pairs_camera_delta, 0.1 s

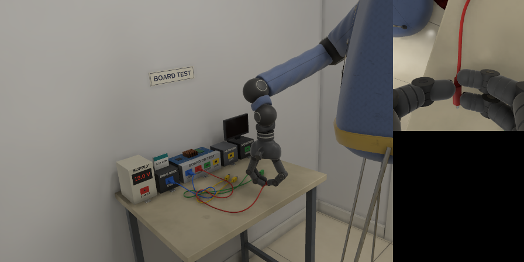R 259 197 1089, 8 95 29, -82 -11 57, 3, tips 0 -15 159, 15 8 161, -15 13 161. Base. Camera 585, -10 -95 -29

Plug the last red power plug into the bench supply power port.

position x=-46 y=-3 z=-24 rotation rx=-0.6 ry=-5.8 rz=-1.2 grip=-3 thumb thumb_x=+0 thumb_y=+6 thumb_z=-3 index index_x=+0 index_y=-7 index_z=-4 middle middle_x=+0 middle_y=-5 middle_z=-3 | base forward=+0 left=+0 turn_left=+0.0
